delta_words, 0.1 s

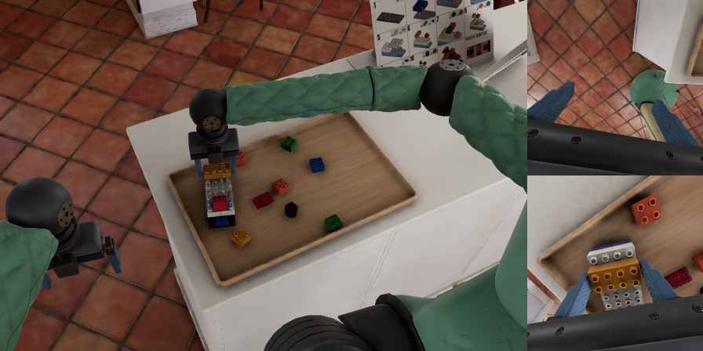R -106 967 746, 0 100 0, 99 0 13, 68. L -310 803 388, 0 100 0, 97 0 26, 110. Base. Camera 1033, 1 80 60, 100 -1 0

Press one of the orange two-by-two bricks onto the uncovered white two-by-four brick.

R right 1 up 10 near 1 open 9 L right 1 up 1 near 1 B500500500
